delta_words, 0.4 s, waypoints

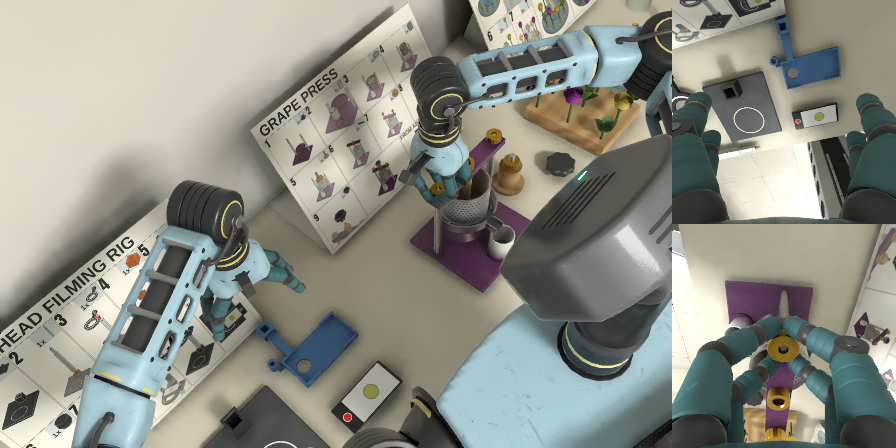R 65 805 603, 0 100 0, -78 0 63, 0, tips 18 -9 131, 19 7 131, -19 10 132, -19 -9 131. L -220 761 396, 0 100 0, 86 0 52, 112, tips 19 66 131, 19 -66 131, -19 -66 131, -19 66 131. Base. Camera 1014, -11 82 56, 99 13 0

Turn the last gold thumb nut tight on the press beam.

R right 1 cw 58t500515495i500485492m500483492r500516493 L right 0 tipaway 0 B500500500
